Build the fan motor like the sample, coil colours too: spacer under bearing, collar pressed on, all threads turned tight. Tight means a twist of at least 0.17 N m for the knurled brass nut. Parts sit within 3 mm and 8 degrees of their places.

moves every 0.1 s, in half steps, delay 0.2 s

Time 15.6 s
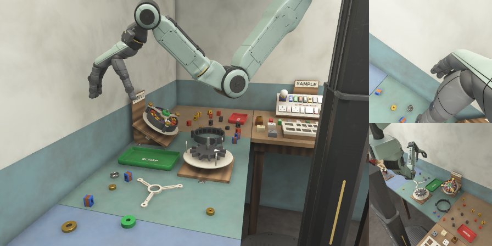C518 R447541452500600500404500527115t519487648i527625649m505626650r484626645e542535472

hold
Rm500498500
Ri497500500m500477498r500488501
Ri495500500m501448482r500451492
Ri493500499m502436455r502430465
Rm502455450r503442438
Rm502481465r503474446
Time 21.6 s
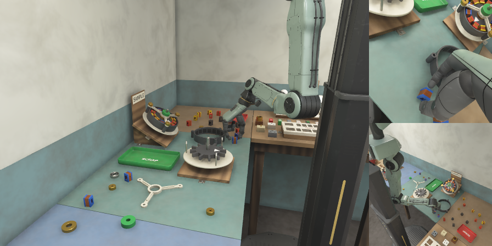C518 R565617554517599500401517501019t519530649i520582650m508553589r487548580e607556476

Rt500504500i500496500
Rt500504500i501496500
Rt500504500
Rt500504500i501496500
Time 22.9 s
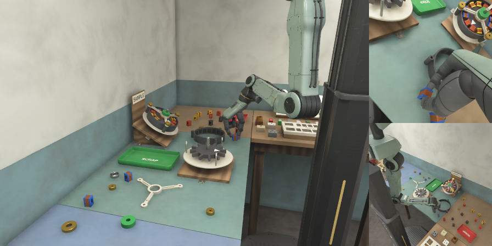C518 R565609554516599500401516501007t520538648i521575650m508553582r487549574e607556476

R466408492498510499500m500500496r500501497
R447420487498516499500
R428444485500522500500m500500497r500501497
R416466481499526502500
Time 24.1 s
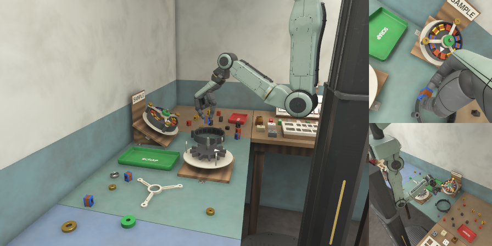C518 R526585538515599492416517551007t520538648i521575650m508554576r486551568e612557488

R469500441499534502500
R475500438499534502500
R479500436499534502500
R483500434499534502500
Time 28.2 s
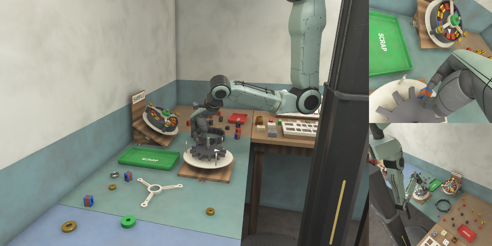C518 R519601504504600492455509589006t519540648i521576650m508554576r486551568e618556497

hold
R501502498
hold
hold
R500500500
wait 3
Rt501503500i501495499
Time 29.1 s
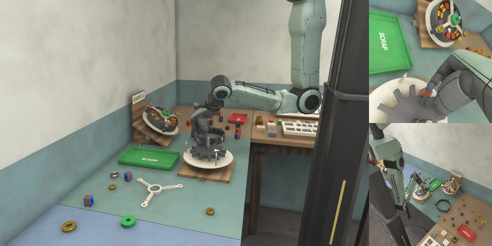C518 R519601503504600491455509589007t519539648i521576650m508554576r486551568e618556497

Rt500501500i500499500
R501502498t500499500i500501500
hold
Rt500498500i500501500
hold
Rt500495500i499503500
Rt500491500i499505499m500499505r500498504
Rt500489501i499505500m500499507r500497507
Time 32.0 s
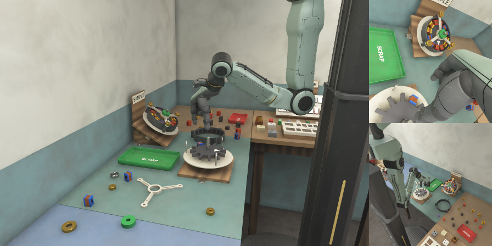C518 R519582503504600492455509589061t519503651i519613651m508553589r487548579e612557496

hold
hold
hold
hold
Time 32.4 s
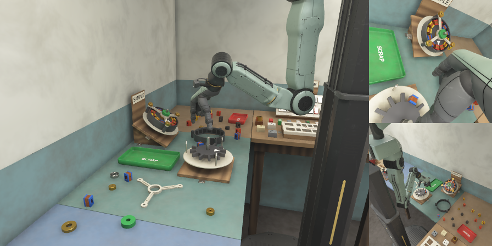C518 R519582503504600492455509589081t520488647i520623649m508553589r487548579e612557496

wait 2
R482496481500492500500t500507502i500498501
R460492460500482503500t500511502i500495501
R441486442500476503500t500513501i500492501
R432484431502472501500t500512500i500491500
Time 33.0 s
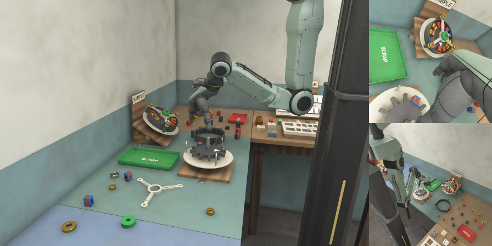C518 R515581499504600493449508586074t520493649i520621650m508553589r487548579e608557496

R426482426500468503500t500510500i500490500
R426482426498468503500t500509499i500490500
R428482427498470503500t500510495i500490499
R427482424499468504500t501511487i500490493
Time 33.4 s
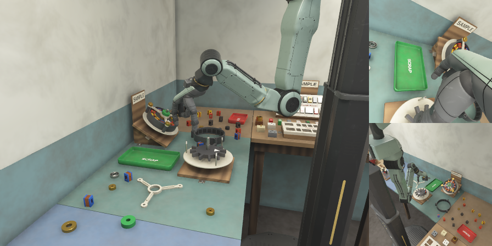C518 R499577483504600494431507572054t520508649i520608650m508553589r487548579e594557492

R426482426499468504500t501510483i500490487
R426484426498468503500t501505489i501493488
R426484426498468503500t500502494i501496492
R428482427498468503500t498501498i501497494
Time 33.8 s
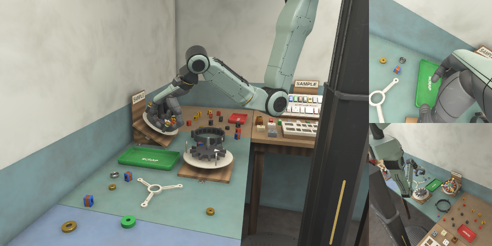C518 R483573466504600495416506553033t521521632i520594638m508553589r487548579e580554485

R428482427498470503500t500501499
R426482426498470503500
R426482426498468503500t501500500
R428482427496468505500
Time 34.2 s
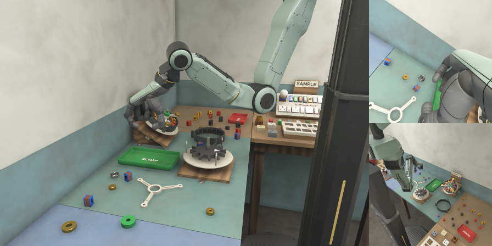C518 R467570450504600496405505532030t521522631i521591632m508553589r487548579e565549478

R428482427496468505500
R425482427496468505500
R425482427496470505500
R426482428496470505500
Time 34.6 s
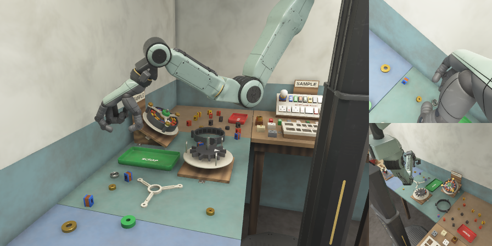C518 R451566434503600495400504507030t521522631i521591632m508553589r487548579e551541471

R428482427496468505500
R426482428496468505500
R431484435496472502500
R439486441496476502500
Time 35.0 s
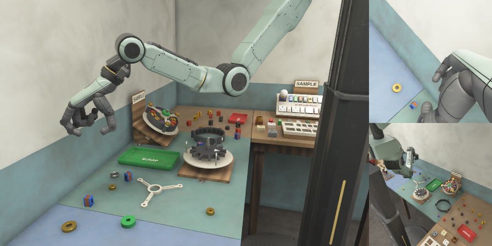C518 R434562417503600495401502483030t521522631i521591632m508553589r487548579e537528464

R448486450496478505500
R456488459496482505500
R469494474496488502500
R486498492
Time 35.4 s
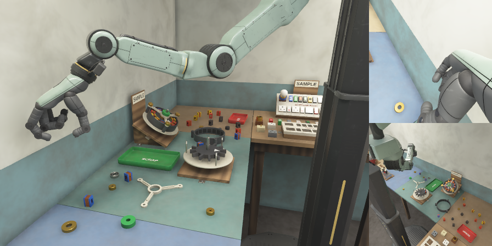C518 R423559405503600494406501467030t521522631i521591632m508553589r487548579e525513459

hold
hold
hold
R500500500
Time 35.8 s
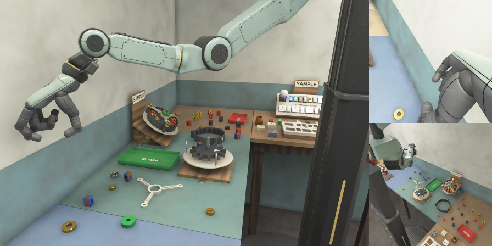C518 R421559404503600493406500465030t521522631i521591632m508553589r487548579e524510459

hold
R500504500
R500514500e500516500
R502526501e500530500
R502536501e500538500
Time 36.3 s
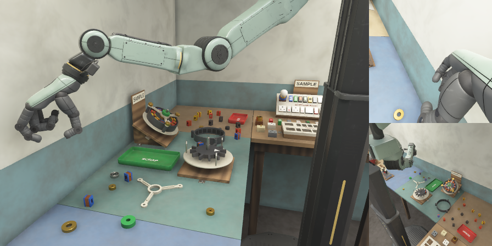C518 R421560404503600493406500465030t521522631i521591632m508553589r487548579e524512459

R497542500e500538500
R500552500e500542500
R500546500e500542500
R502542501e500542500
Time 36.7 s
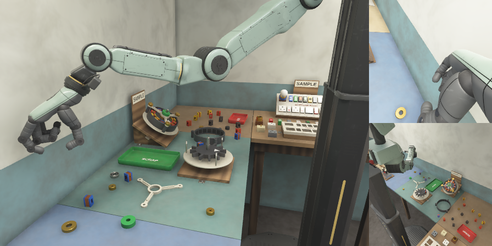C518 R421570404503600493406500465030t521522631i521591632m508553589r487548579e524520459

R500540500e500540500
R500542500e500540500
R500538500e500540500
R500538500e500540500
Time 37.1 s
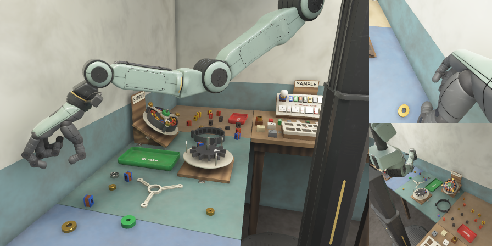C518 R421580404503600493406500465030t521522631i521591632m508553589r487548579e524529459

R500538500e500540500
R502538501e500540500
R500536500e500538500
R500540500e500538500
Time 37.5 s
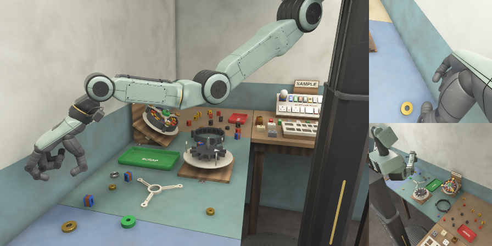C518 R421588404503600493406500465030t521522631i521591632m508553589r487548579e524538459

R500538500e500540500
R500540500e500542500
R500542500e500542500
R502540501e500542500
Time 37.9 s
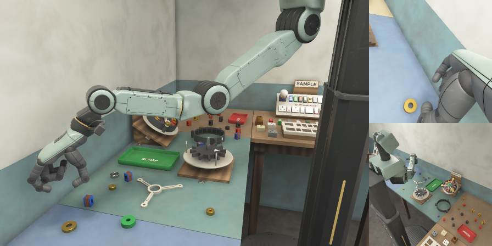C518 R421597404503600493406500465030t521522631i521591632m508553589r487548579e524547459

R502538501e500540500
R500536500e500538500
R500538500e498538499
R500534500e500538500
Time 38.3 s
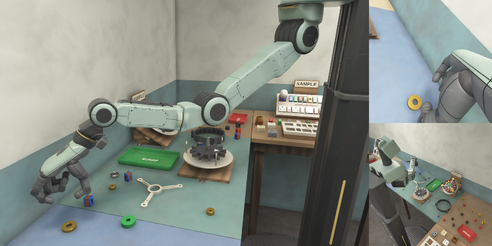C518 R421606404503600493406500465030t521522631i521591632m508553589r487548579e524556459

R499526502e498536499
R499516502e498526499
hold
hold
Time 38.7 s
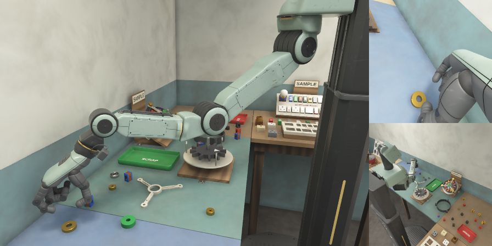C518 R421612404503600493406500465030t521522631i521591632m508553589r487548579e524564459

hold
hold
R501506498
R501526498
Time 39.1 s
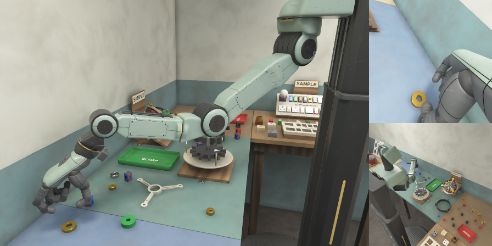C518 R421612404503600493406500465030t521522631i521591632m508553589r487548579e524564459

R502548497502500501500
R502552497
R500540497
R500530500
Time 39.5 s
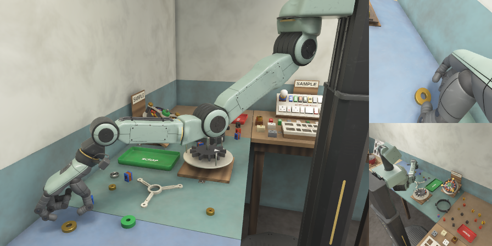C518 R421620403503600494406500465030t521522631i521591632m508553589r487548579e524564458

R502524501
R502522501
R500518500
R499512502
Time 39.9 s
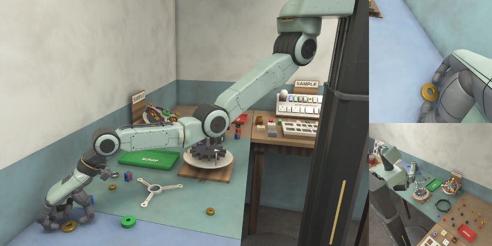C518 R421625403502600494406500465030t521522631i521591632m508553589r487548579e524564458

R500510500
hold
Ri500501501
Rt500501499i500499499
R499510502t501504499i501496499
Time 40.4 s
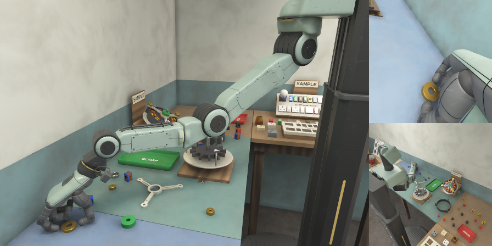C518 R421626403502600493406500465030t521522630i522590631m508553589r487548579e524564458

hold
Rt501504500i501495500
Ri500495500
Rt500504500i500495500
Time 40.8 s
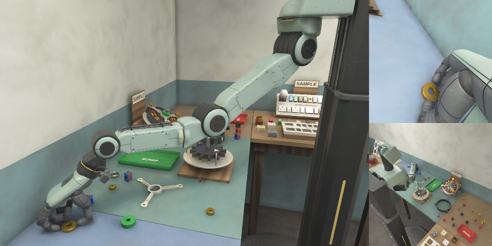C518 R421627403502600493406499465025t522526629i523586630m508553589r487548579e524564458

Rt500504500i500495500
Rt500500499i500499500
Rt501503499i501496499m500500498r500500498
Rt501507498i501493497m500500496r500500496
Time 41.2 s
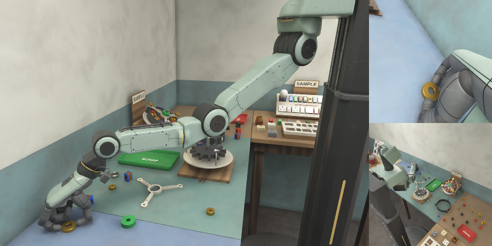C518 R421627403502600493406499465021t522527629i523582630m508553589r487548579e524564458

Rt501509498i501492497
R503500500t500509498i501491497m500500496r500500496
R500496500m500500496r500500497
R500496500t501509498i502490498m500500496r500500497
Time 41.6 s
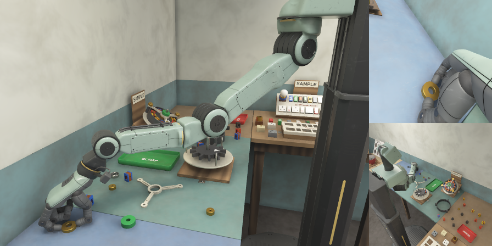C518 R421627403502600494406500465019t522529628i523581629m508553585r487548575e524564458

Rm500500496r500501497
hold
Ri501491496m500500496r500501497
R500498500
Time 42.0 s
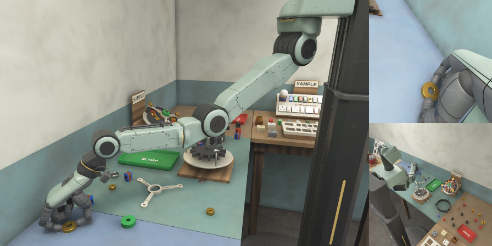C518 R421626403502600494406500465019t522529629i524581631m508553580r487549571e524564458

R500494500m500501497r500501498
R500486500e498484499
R500476500r500502498e498472499
R500466500e498464499
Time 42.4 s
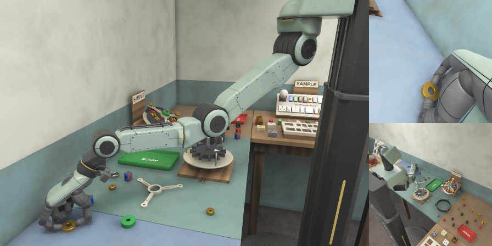C518 R421625403502600494406500465019t522529629i523581630m508554576r486550569e524563458

R502462501e500462500
R502454501e500458500
R502446501e500456500
R500446500e500456500
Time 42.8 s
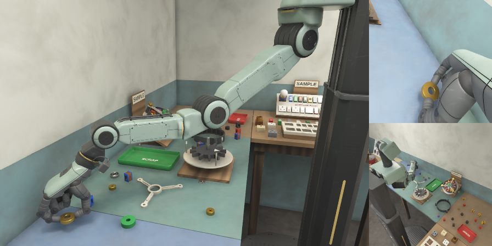C518 R421616403502600494406500465019t522529629i523581630m508554576r486552567e524554458

R500450500e498456499
R500456500e498456499
R500458500e498456499
R500458500e498456499
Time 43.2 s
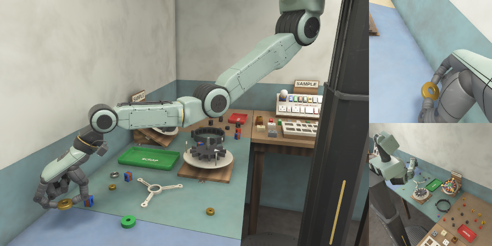C518 R421605403502600494406500465019t522529629i523581630m508554576r486552567e524545458

R500456500e500456500
R502456501e500458500
R502456501e500456500
R500456500e498456499
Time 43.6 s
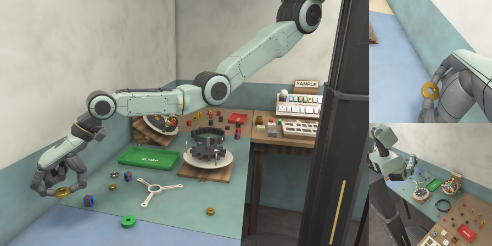C518 R421596403502600494406500465019t522529629i523581630m508554576r486552567e524535458

R500458500e498456499
R500458500e500456500
R500454500e500456500
R500454500e500458500
